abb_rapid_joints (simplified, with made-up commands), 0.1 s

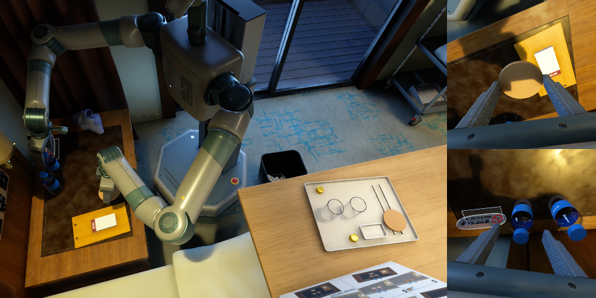R joints 78 44 -98 100 63 -78 102, 647 -297 646, 20 -17 -97, 64 77 0, 83. L joints 72 27 -94 117 59 -78 55, 527 26 657, 20 -15 -97, 62 79 0, 82. Torso joints 547. Base. Camera 588 657 1769, -42 -37 -83, -75 66 9
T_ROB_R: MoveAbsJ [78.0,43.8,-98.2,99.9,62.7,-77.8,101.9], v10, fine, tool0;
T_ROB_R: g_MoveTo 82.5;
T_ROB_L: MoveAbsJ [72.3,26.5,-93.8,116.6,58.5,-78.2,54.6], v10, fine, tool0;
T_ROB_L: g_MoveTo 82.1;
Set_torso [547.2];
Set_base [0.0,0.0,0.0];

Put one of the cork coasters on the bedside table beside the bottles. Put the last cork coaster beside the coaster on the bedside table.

T_ROB_R: MoveAbsJ [83.1,45.2,-97.0,106.1,65.5,-82.1,101.5], v300, fine, tool0;
T_ROB_R: g_MoveTo 84.0;
T_ROB_L: MoveAbsJ [69.9,16.3,-94.7,106.6,55.8,-77.4,55.6], v500, fine, tool0;
T_ROB_L: g_MoveTo 76.6;
Set_torso [546.1];
Set_base [-0.1,0.0,0.0];
